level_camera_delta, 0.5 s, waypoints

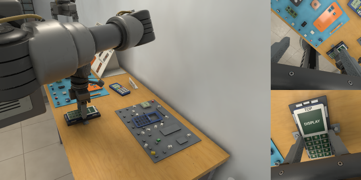R -210 498 647, -4 100 2, 51 4 -86, 54. L -312 212 878, 0 100 0, 89 0 -45, 110. Base. Camera 1384, 3 51 86, 100 -5 0

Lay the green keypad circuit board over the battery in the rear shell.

R500502500497500497494 L500500500 B500500500
